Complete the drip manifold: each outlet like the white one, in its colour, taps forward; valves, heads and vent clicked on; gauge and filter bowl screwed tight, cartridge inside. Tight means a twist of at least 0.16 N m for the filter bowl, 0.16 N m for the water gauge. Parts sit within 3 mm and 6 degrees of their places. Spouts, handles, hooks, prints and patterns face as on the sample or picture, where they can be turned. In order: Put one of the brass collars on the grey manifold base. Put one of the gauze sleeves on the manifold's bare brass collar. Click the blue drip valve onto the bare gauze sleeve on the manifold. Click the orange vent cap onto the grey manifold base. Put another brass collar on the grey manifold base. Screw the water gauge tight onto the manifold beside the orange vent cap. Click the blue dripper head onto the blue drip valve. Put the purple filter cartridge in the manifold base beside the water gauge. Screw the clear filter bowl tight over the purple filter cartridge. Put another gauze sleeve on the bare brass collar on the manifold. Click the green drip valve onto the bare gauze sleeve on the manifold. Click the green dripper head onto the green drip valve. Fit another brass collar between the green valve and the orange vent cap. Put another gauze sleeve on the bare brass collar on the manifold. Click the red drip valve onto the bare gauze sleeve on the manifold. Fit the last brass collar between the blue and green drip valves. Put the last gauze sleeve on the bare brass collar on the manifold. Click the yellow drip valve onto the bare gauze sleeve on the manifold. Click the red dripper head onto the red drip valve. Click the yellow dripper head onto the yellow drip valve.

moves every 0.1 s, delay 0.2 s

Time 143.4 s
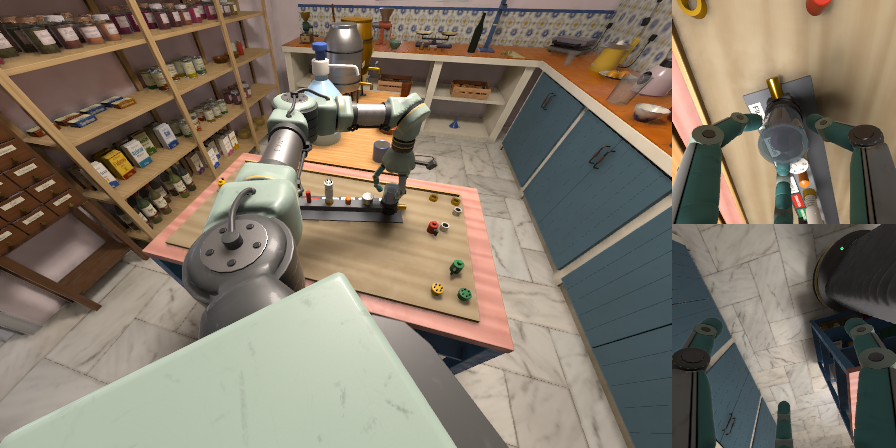C549 R626576193500600500452500588142t500418647i571541647m429541647e600539132 L544617393500600499538499408059t500537646i533481647m468481647e477553373 E561548

L499498499500430500500
L499499499500430500500e502503500
L499499499500430500500
L499499500500430500500
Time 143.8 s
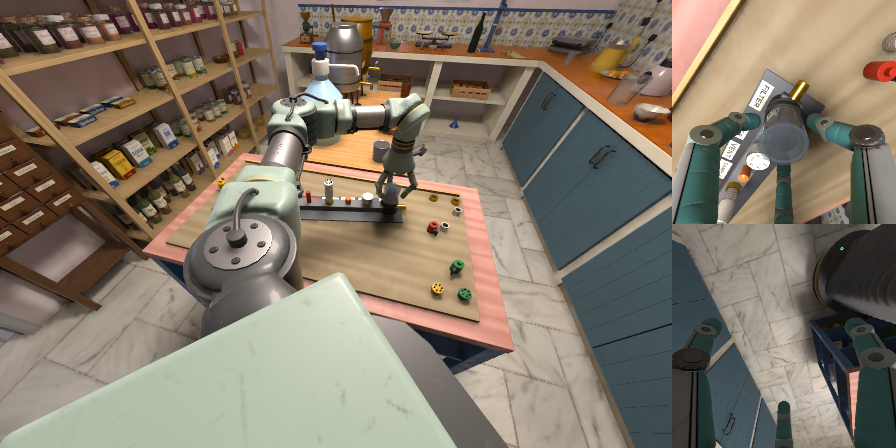C549 R626576194500600500452500588142t500418647i571541647m429541647e600539132 L544617393500600500595500469060t500538646i533481647m467481647e476555373 E561548

L499498499500429500500
L499499499500429500500
L500498499500430500500
L500499499500430500500
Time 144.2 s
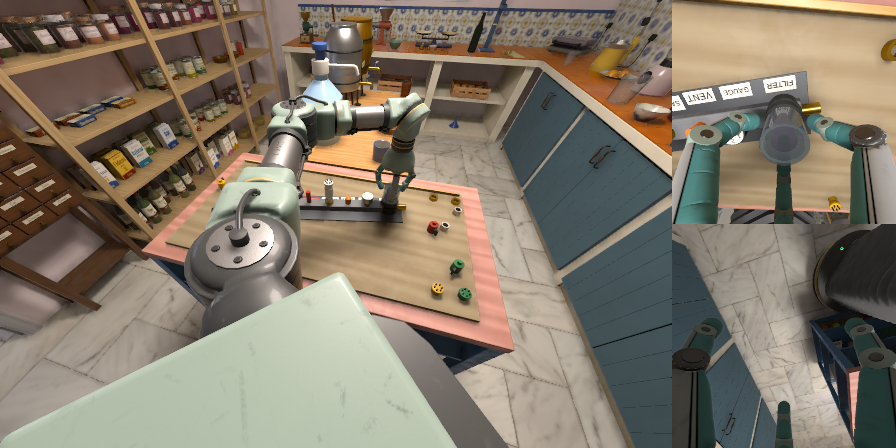C549 R626576193500600500452500588142t500418647i571541647m429541647e600539132 L544617393500600500586500552060t500538646i533481647m467481647e476556373 E561548

L500498499500430500500
L499499499500430500500
L499499499500430500500
L499499499500430500500
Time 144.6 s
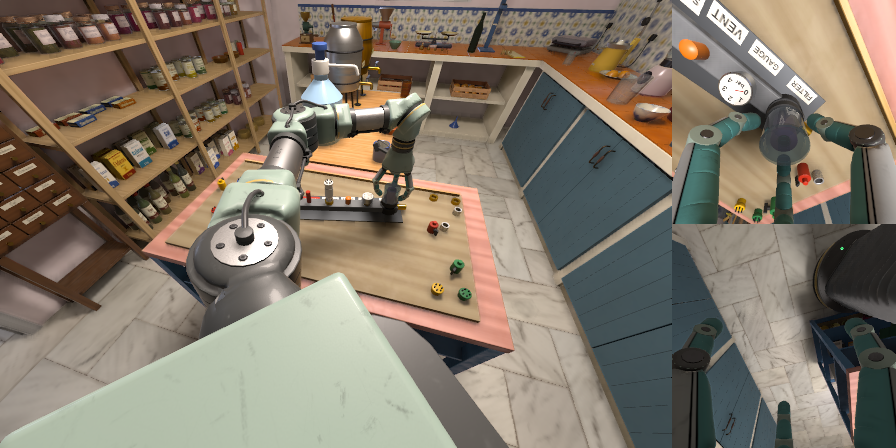C549 R626576194500600500452500588142t500418647i571541647m429541647e600539132 L544617393500600500517500599060t500538646i533481647m467481647e476559373 E561548

L499499499500430500500
L499499499500429500500t500496500i496502500m504503500
L500498500500429500500
L500498499500434500500t500496500i496503500m504503500
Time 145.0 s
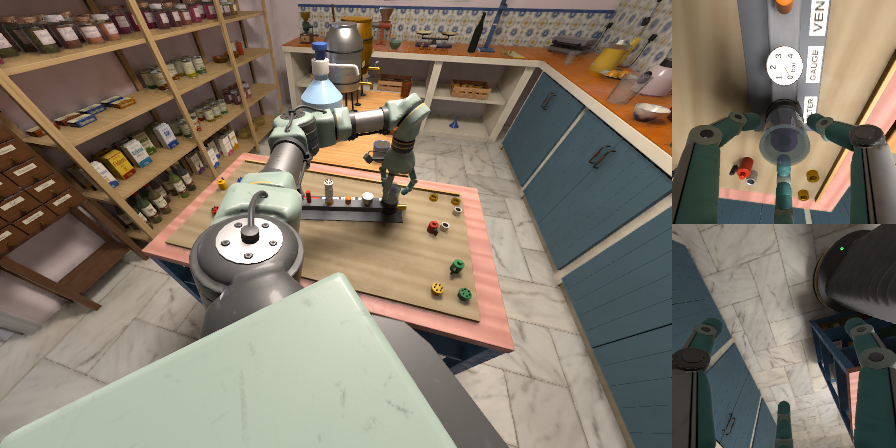C549 R626576193500600500452500588142t500418647i571541647m429541647e600539132 L544617393500600500437500577060t500538646i533481647m467481647e476562373 E561548

L499499499500454500500t500496500i496503500m505503500
L499499499500477500500t500496500i496503500m505503500
Lt500496500i495502500m501500500
Lt500499500i497501499m503503499
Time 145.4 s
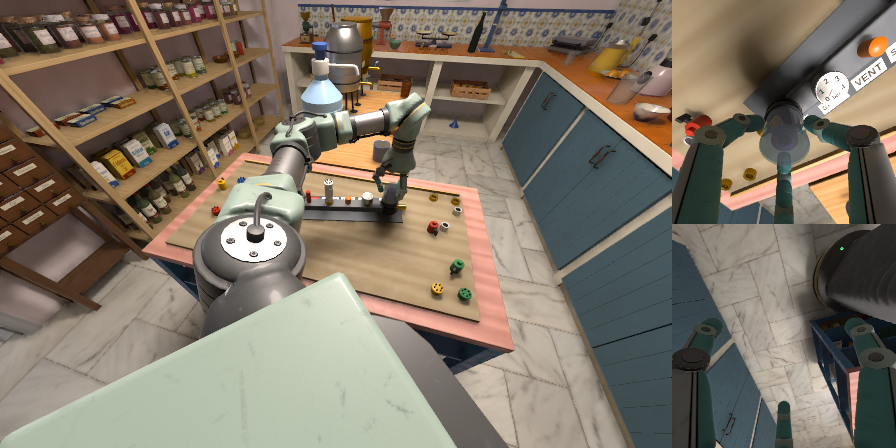C549 R626576193500600500452500588142t500418647i571541647m429541647e600539132 L544617393500600500402500518049t500533646i529484647m472483647e477564373 E561548

Lt500493498i491505497m510507496
L499499499500504500500t500489496i485508494m517511493
L499499499500524500500t500487495i483510493m518511492
L499498499500548500500
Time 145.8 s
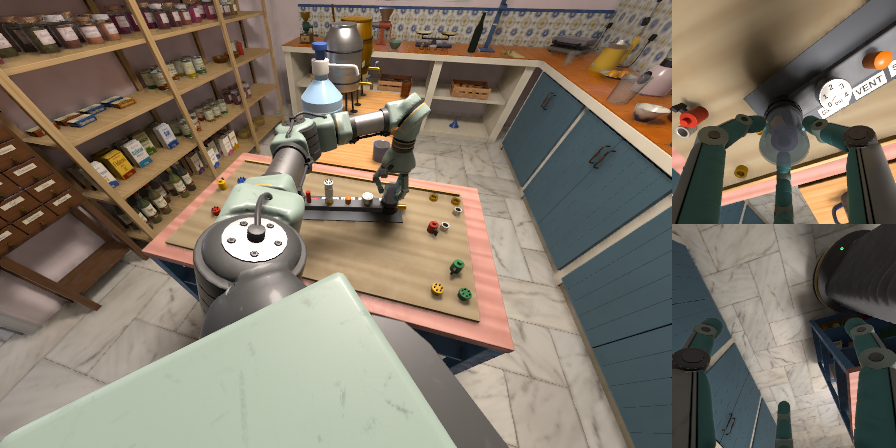C549 R626576193500600500452500588142t500418647i571541647m429541647e600539132 L544617393500600500401500515047t500532647i527485647m472484647e477564372 E561548

L499498499500565500500
L499498499500572500500m518509493
L499498499500573500500i485510494
L499498499500573500500
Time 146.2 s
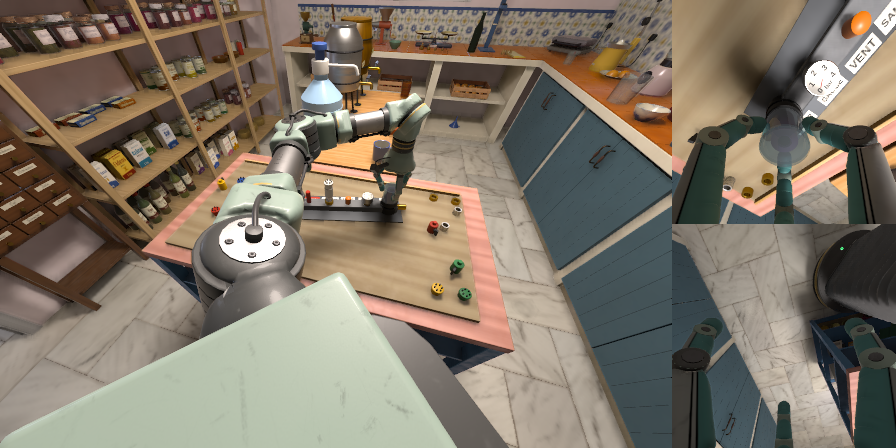C549 R626576193500600500452500588142t500418647i571541647m429541647e600539131 L544617393500600500425500566046t500531646i526485646m473485646e477562373 E561548

L499498499500573500500
L499499499500573500500
L499499499500573499500
L499498499500573499500
